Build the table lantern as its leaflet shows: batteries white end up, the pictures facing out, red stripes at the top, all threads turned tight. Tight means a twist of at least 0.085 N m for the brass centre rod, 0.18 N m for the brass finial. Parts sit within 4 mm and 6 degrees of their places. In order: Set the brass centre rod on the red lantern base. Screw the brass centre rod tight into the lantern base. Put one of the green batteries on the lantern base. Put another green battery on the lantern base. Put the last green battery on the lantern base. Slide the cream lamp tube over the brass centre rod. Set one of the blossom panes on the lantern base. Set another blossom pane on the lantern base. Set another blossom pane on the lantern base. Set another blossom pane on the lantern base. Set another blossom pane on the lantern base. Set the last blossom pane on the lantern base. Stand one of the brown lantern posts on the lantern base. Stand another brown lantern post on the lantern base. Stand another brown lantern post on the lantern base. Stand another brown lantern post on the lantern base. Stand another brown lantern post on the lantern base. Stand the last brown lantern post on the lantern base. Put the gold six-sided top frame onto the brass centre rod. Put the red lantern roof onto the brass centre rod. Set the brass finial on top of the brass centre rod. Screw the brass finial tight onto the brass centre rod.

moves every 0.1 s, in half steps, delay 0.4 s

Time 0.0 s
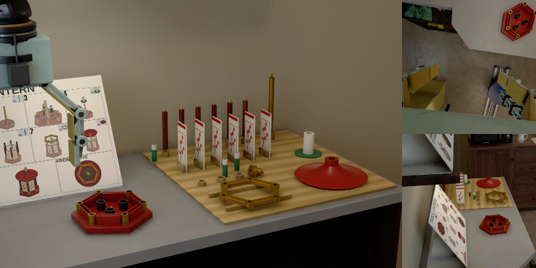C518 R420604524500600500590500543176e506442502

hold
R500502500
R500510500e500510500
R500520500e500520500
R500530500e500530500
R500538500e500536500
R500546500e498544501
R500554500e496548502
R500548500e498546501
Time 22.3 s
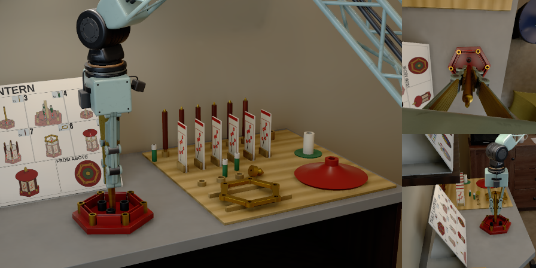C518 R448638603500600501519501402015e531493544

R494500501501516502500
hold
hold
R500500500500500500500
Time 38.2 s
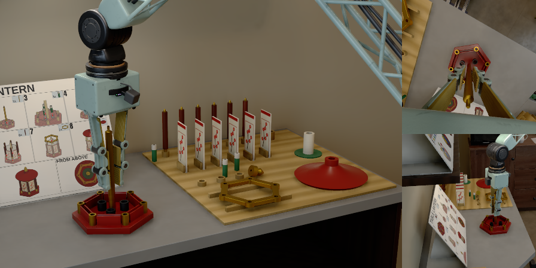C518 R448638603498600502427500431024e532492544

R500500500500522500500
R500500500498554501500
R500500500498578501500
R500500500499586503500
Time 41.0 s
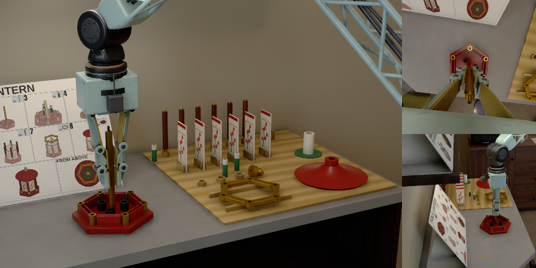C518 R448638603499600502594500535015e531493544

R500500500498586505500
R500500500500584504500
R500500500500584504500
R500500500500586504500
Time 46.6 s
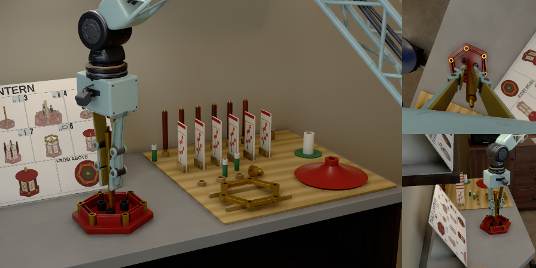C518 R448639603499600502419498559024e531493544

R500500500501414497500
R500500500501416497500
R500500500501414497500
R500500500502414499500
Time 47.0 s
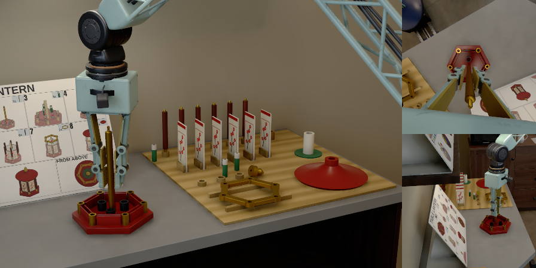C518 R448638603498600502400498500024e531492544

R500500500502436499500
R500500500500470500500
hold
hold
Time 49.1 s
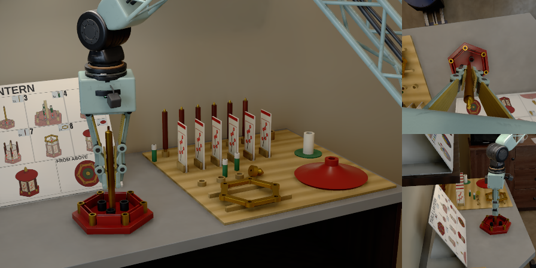C518 R448639603499600502400499498015e531493544

R499500498500586504500
R499500498500586504500
R500500500500586504500
R500500500500584504500
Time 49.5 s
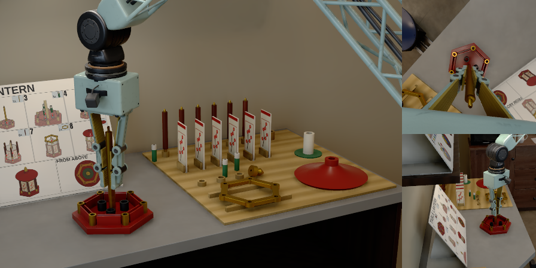C518 R448639603500600502417499556015e531493544

R500500500500584504500
R498500501500586504500
R498500501500586504500
R498500501502586504500
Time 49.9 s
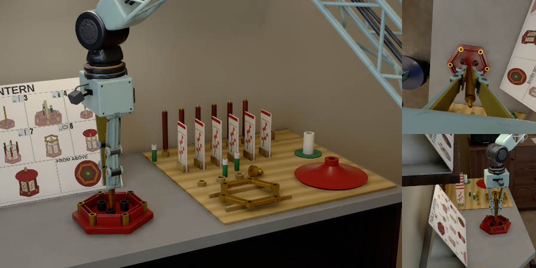C518 R448639603500600502466498594015e531493544

R498500501501586502500
R498500501499586503500
R498500501499586503500
R498500501500586504500
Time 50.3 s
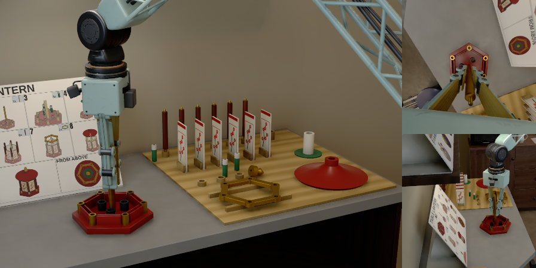C518 R448639603499600502527499596015e531493544

R498500501499586503500
R498500501499584503500
R498500501499584503500
R500500500500586504500
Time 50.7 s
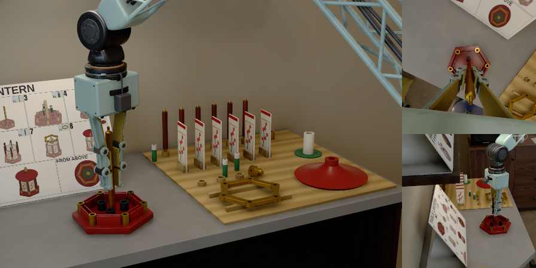C518 R448639603499600502574499568015e531493544

R500500500500586504500
R500500500499586503500
R498500501497586504500
R500500500498586505500
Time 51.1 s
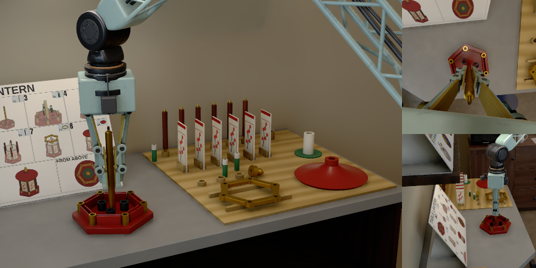C518 R448639603500600502600500504015e531493544

R501500502500586504500
R501500502500586504500
R500500500500586504500
R500500500500586504500
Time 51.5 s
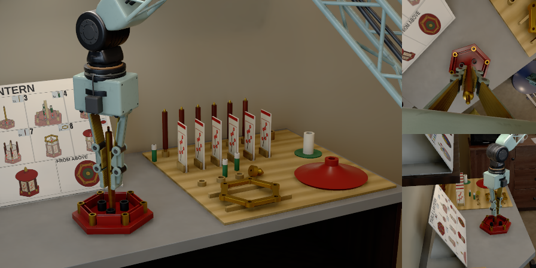C518 R448639603500600502583501445015e531493544

R500500500502584504500
R500500500501584502500
R500500500501586502500
R500500500502578504500
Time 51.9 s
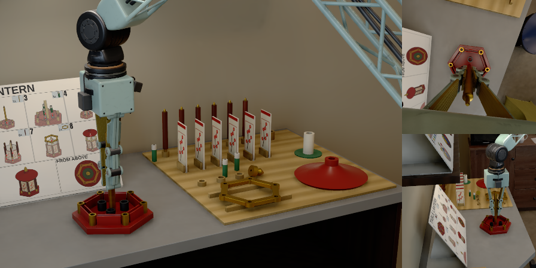C518 R448639603499600501535501406015e531493544

R500500500501548502500
R500500500501516502500
hold
hold
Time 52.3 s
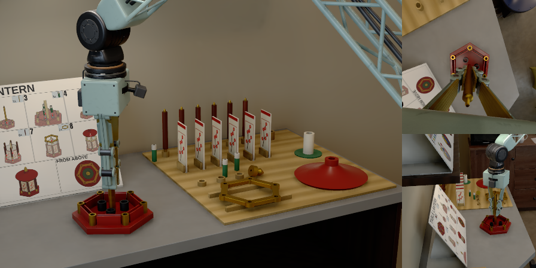C518 R448639603499600502474501404015e531493544

R500500500500500500510
R500500500500500500509
hold
hold
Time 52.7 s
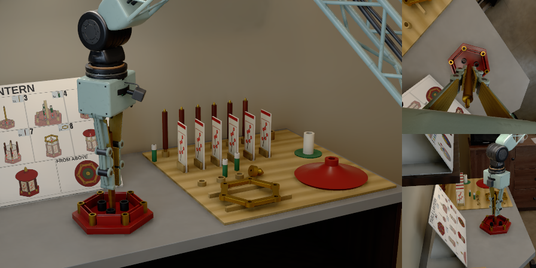C518 R448639603499600502461501408015e531493544

R500500500500492500500
R500500500500462500500
R500500500501432497500
R500500500501416497500
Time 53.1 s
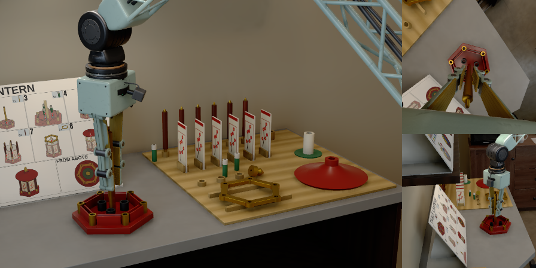C518 R448639603499600502461501408024e531493544

R500500500501414497500
R503500501502414499500
R500500500502414499500
R500500500501414497500
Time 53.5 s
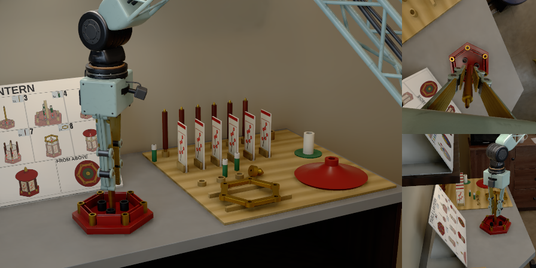C518 R448639603499600502485502401024e531493544

R498500501501414497500
R500500500501416497500
R502500499502416499500
R500500500502414499500
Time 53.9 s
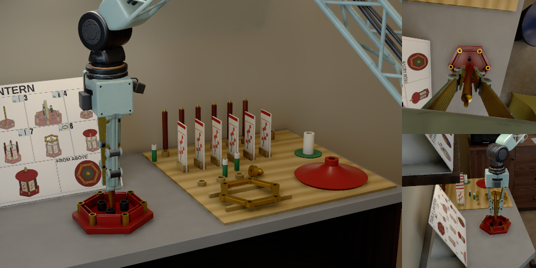C518 R448639603499600502553503415024e531493544

R500498500501414497500
R498498501501416497500
R500500500501414497500
R502502499501414497500
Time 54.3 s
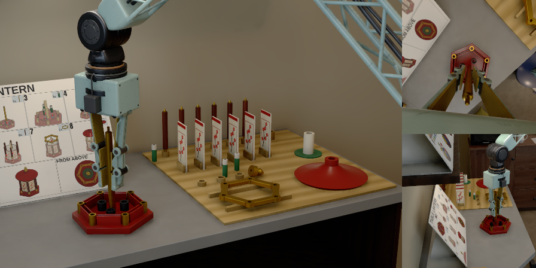C518 R448639603499600502593502462024e531492544

R500502500501416497500
R500500500501416497500
R500498500499418498500
R500500500500444500500
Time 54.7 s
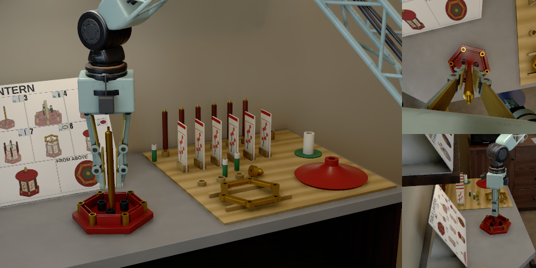C518 R448639603499600502597501524024e531493544

hold
hold
hold
R500500500500500500476
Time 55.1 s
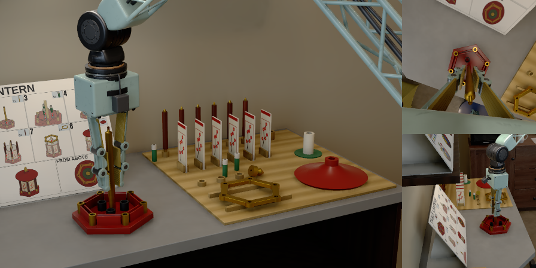C518 R448639603499600502571499570024e531493544

hold
hold
hold
hold
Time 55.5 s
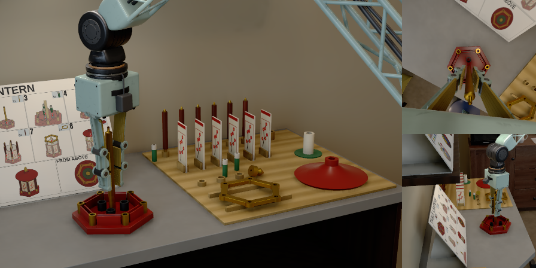C518 R448639603498600502564499577024e531493544

hold
R500500500500504500500
R500500500500532500500
R500500500498564501500
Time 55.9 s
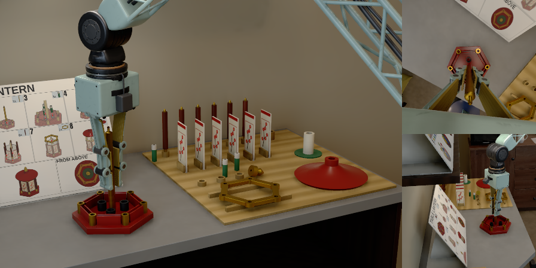C518 R448639603499600502564499577015e531493544

R500500500499582503500
R500500500499586503500
R500500500499586503500
R500500500497586504500
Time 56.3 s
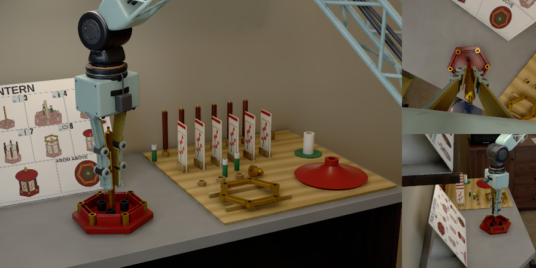C518 R448639603499600502575499566015e531493544

R500500500497586504500
R500500500499584503500
R500500500499584503500
R500500500500586504500
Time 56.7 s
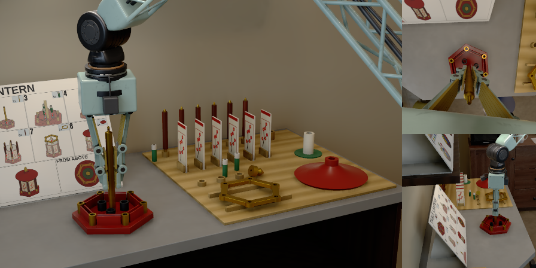C518 R448639603499600502599500510015e531493544

R500500500500586504500
R500500500500586504500
R500500500500586504500
R500500500500586504500
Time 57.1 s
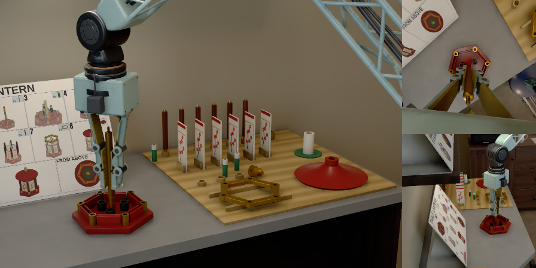C518 R448639603500600502590501457015e531493544

R500500500500586504500
R500500500499586503500
R500500500502588504500
R500500500501586502500
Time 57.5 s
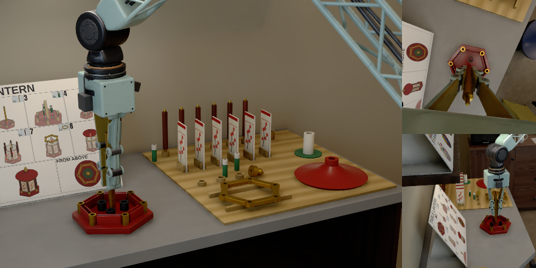C518 R448639603500600502549502413015e531493544

R497500499501562502500
R500500500500528500500
hold
hold
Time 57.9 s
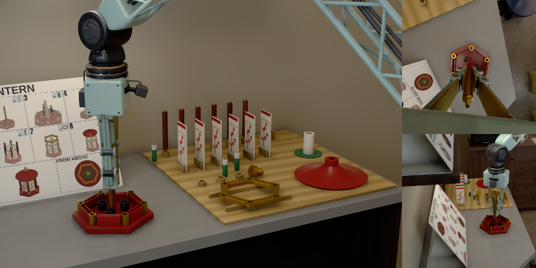C518 R448639603499600502481502402015e531493544

R502500499500502500521
hold
hold
hold
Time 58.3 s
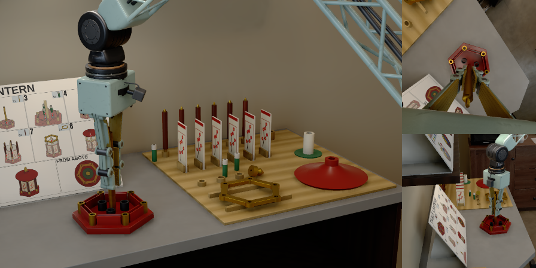C518 R448639603499600502462501407015e531493544

hold
hold
hold
R505498497
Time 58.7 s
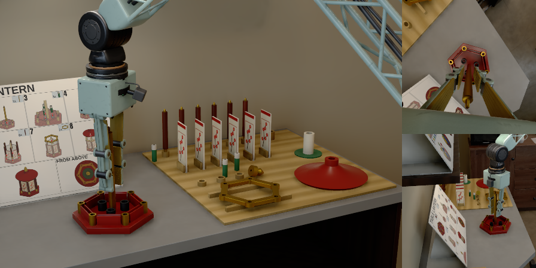C518 R448639603499600502461501408036e531493544

R514496493
R527492487
R541490494500492500500
R562492515500470500500
R575496542499450498500
R575498560499436498500
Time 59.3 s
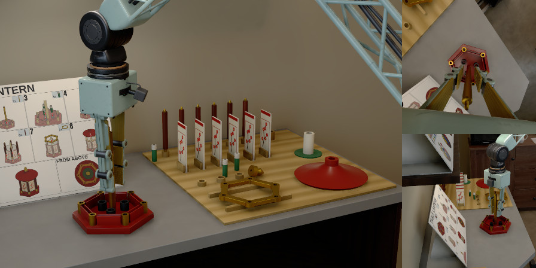C518 R449639603499600502461501408036e532492543

R569502567499432498500
R568502569499432498500
R569502571499432498500
R567502572501430497500
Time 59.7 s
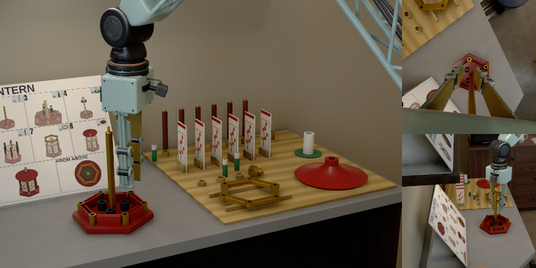C518 R463637607498600502486502401036e542486546

R567502570501430497500
R566502568503432496500
R569502571503432496500
R569502571503430496500
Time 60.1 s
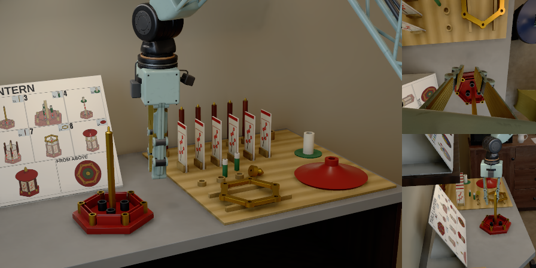C518 R477637622497600500535501406036e549486554

R570502573501428497500
R570502573502428499500
R570500573504430498500
R568500569504432498500
